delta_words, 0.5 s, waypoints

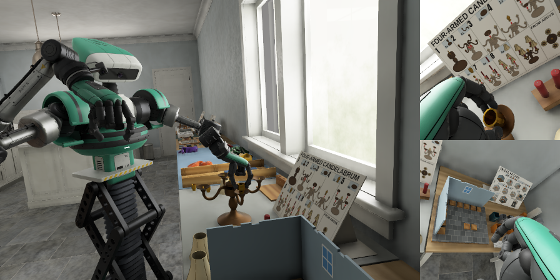R -228 75 610, 0 100 1, 93 1 -38, 40, tips 15 9 117, 15 85 118, 6 43 74, -10 40 66, -22 39 59. L 90 339 985, 0 100 0, -96 0 -27, 25, tips 15 -27 124, 24 -67 125, 7 -67 125, -10 -40 66, -21 -39 59. Base. Camera 538, -1 16 99, 100 8 0

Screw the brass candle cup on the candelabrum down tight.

R away 1 open 1t500500500i500499500m500501500r500500500l500500500 L away 1 cw 59 close 18t500488497i499507499m499508498r500500494l501500496 B500500500
